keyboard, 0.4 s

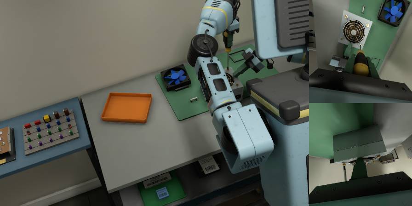R 234 1122 1231, -78 60 -19, 24 0 -97, 0. L 199 966 1278, 1 100 0, -34 0 94, 31. Base. Camera 1235, -9 71 69, 99 13 0

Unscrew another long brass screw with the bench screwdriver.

L> s1 q17 x31
